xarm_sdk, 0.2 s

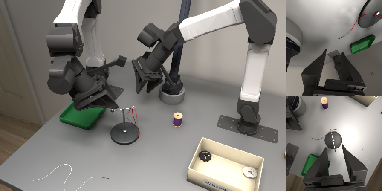R 271 -99 150, -18 39 -90, 81 58 9, 45. L 98 -80 77, 8 -51 -85, 79 -49 37, 45. Camera 789 239 645, -72 -33 -61, -41 91 -1
right.set_servo_cartesian([270.8, -99.0, 149.7, 174.1, -24.7, 128.3])
right.set_gripper_position(514)
left.set_servo_cartesian([97.7, -79.8, 77.1, 156.7, 21.5, 49.3])
left.set_gripper_position(510)

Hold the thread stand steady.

right.set_servo_cartesian([287.8, -127.6, 163.2, 170.1, -23.7, 129.8])
left.set_servo_cartesian([79.6, -62.0, 91.0, 156.7, 21.5, 49.1])
